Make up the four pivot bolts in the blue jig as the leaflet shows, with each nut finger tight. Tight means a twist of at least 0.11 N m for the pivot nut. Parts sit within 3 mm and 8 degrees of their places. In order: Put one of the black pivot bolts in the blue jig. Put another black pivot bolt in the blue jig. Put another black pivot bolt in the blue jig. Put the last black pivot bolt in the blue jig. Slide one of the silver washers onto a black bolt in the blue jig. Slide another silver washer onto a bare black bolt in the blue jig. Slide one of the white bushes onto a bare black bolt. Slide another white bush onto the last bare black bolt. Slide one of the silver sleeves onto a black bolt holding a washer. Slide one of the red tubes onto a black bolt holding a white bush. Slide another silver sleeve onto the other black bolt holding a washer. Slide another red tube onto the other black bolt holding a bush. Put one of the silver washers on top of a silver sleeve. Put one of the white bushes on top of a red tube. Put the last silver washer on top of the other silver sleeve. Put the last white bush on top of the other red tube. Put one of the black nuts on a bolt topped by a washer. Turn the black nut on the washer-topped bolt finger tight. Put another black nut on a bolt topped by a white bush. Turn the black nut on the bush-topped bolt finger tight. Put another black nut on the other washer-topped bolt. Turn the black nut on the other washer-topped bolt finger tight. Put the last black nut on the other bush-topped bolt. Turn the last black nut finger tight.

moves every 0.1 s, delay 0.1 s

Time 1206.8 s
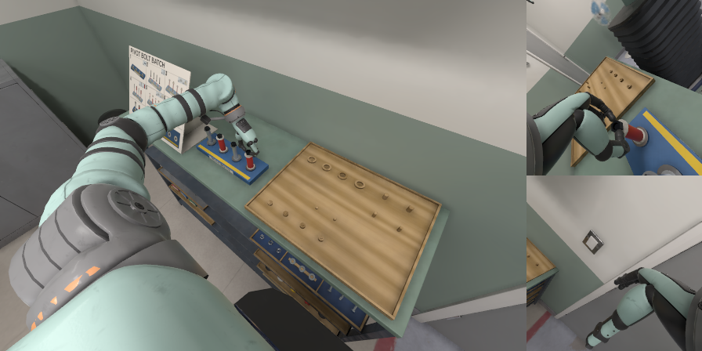C551 R627519247500600500565500576080t513490603i518589604m503590605e611518169 L483622378500600500427499568013t515479591i515445592m506462553e423571340 E540547

L500499499500481500500t500498499m500501506
L499498500500459500500m500501506
L498498500500448499500m499500505
L498498500501446499500
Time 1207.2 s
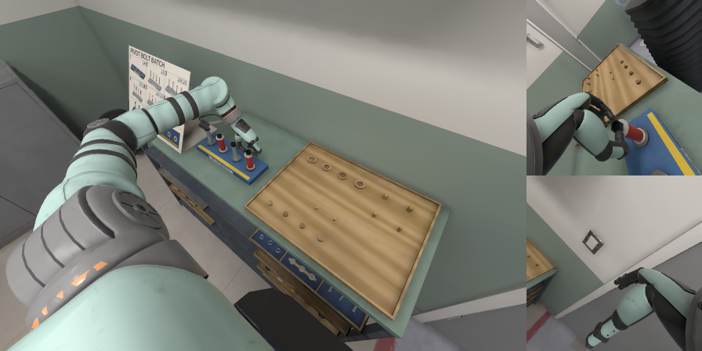C551 R627519247500600500565500576080t513490603i518589604m503590605e611518169 L483623378499600500405499532012t514478590i514443592m506464560e412568334 E540547

L499498500501448500500
L500499499501451500500m500500501
L500499499500454499500
L500498498500456498500e494495495
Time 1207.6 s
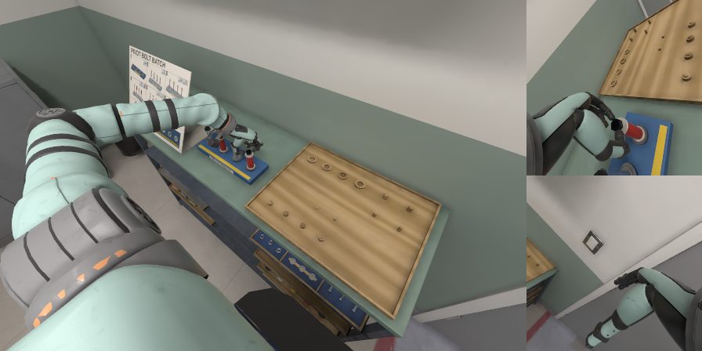C551 R627519247500600500565500576080t513490603i518589604m503590605e611518170 L483623379498600499410498456012t514478590i514443592m505464562e406554331 E540547

L500498498501456499500
L499498499501452500500
L499497500502451500500
L499497500502469500500
